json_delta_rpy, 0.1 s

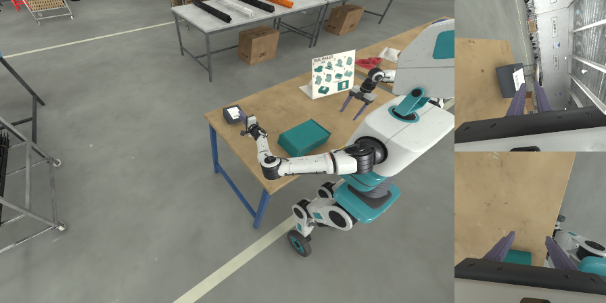R 334 -294 926, 0 13 -99, -100 0 0, 84. L 728 269 906, 98 -16 -14, 14 -2 99, 24. Base. Camera -42 863 1721, 53 -34 -78, -54 -84 -1

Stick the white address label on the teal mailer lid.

{"left": {"position": {"x": 3.8, "y": -0.6, "z": -12.8}}}
